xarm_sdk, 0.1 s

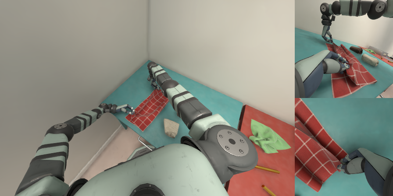R 554 -277 833, -70 -40 -59, 51 29 -81, 0, tips 14 35 104, 19 43 106, 3 41 105, -11 38 103. L 412 -15 841, -81 -52 -29, -52 85 -7, 0, tips 15 -43 104, 17 -55 105, 3 -42 107, -10 -43 102. Base. Head -20 58. Camera 121 -24 1492, 49 -18 -85, -34 -94 0
right.set_servo_cartesian([554.0, -276.9, 833.0, -126.1, -0.1, 119.5])
right.set_gripper_position(0)
right.move_thumb(13.8, 35.3, 104.5)
right.move_index(18.7, 42.6, 105.6)
right.move_middle(3.3, 40.5, 105.2)
right.move_ring(-10.6, 38.4, 102.6)
left.set_servo_cartesian([411.9, -15.1, 841.3, -165.4, -72.9, -162.6])
left.set_gripper_position(0)
left.move_thumb(15.4, -42.6, 103.7)
left.move_index(17.4, -54.6, 105.0)
left.move_middle(3.5, -42.3, 106.8)
left.move_ring(-10.4, -42.6, 101.6)
base.move(0.0, 0.0, 0.0)
head.move(-20.0, 58.0)

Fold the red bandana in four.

right.set_servo_cartesian([554.1, -277.1, 833.1, -126.0, -0.2, 119.5])
right.move_thumb(15.0, 53.3, 96.8)
right.move_index(16.2, 29.1, 99.5)
right.move_middle(3.8, 35.2, 102.8)
right.move_ring(-10.6, 39.0, 102.5)
left.set_servo_cartesian([411.4, -15.3, 841.8, -165.5, -72.8, -162.6])
left.set_gripper_position(2)
left.move_thumb(14.5, -55.0, 97.2)
left.move_index(17.5, -47.2, 103.2)
left.move_middle(4.1, -34.3, 102.8)
base.move(0.0, -0.1, 0.0)
head.move(-20.1, 58.0)
